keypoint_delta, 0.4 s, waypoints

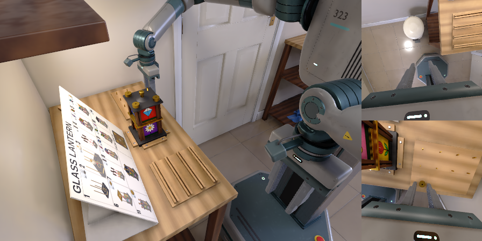R -142 575 826, -1 100 0, -51 0 86, 34. L 223 451 251, 0 100 0, -50 0 86, 46. Base. Camera 630, 0 66 75, 100 1 0

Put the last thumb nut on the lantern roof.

R500530504501501500501501500 L500500500 B500500500
